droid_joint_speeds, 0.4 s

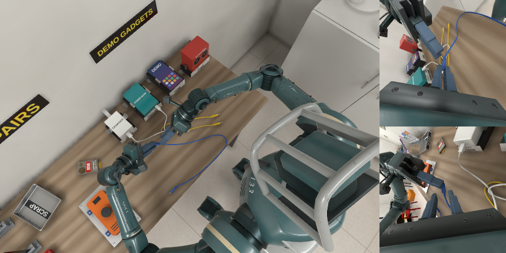R joints 64 24 -70 101 -99 48 35, 457 100 125, 12 81 -57, 55 -53 -64, 27. L joints 35 41 -26 96 -78 80 -122, 475 146 111, 3 -85 -53, -46 46 -76, 6. Torso joints 338. Base. Camera 170 222 1053, 25 -23 -94, -73 -69 -3

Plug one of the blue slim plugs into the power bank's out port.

[-0.03, -0.06, -0.03, -0.06, -0.05, -0.04, 0.00, 0.75, 0.00, 0.00, 0.00, 0.00, 0.00, 0.00, 0.00, 1.00, 0.000, 0.000, 0.000, 0.000]
